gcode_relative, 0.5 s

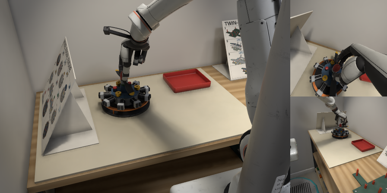R 700 179 158, 4 20 -98, 98 -20 0, 44, tips 21 34 177, 33 99 178, 9 99 178, -14 59 90, -31 55 83. Base. Camera -248 370 628, 82 -24 -52, -29 -96 -2

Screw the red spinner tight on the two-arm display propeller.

G91 G1 X3.9 Y2.1 Z8.1 A-9.6 B1.9 C9.8 S44.1
M100 (ring) 0.3 -2.2 2.7
